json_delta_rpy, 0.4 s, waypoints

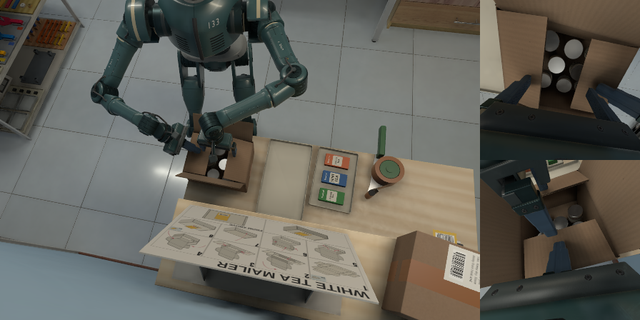R 480 -25 123, 17 69 -71, 97 -24 0, 0. L 490 64 142, 1 0 -100, -20 -98 0, 108. Base. Camera 947 227 1228, -36 -7 -93, -2 100 -7

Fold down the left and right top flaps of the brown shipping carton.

{"right": {"position": {"x": -1.7, "y": -4.6, "z": -2.9}, "rotation": {"roll": -0.4, "pitch": 0.4, "yaw": 0.0}, "grip": 0.03}, "left": {"position": {"x": 0.0, "y": -3.2, "z": -26.1}, "rotation": {"roll": -0.1, "pitch": 0.5, "yaw": 0.5}}, "base": {"forward": 0.0, "left": -0.1, "turn_left": 0.0}}
